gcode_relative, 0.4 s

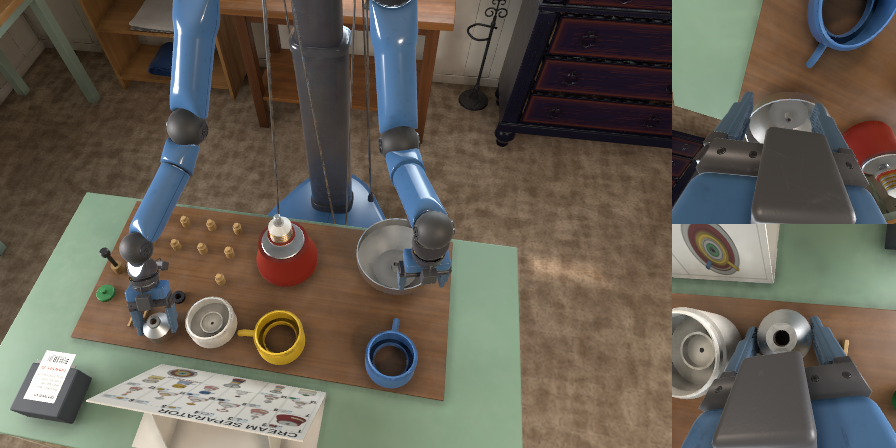R 707 -277 39, 55 15 -82, 26 -97 0, 72. L 541 360 170, 0 0 -100, 24 -97 0, 83. Base. Camera 1066 293 1197, -53 -13 -84, -18 98 -4

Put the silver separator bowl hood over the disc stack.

T1 G91 G1 X0.5 Y0.0 Z1.4 A0.0 B0.0 C0.0 S58.9
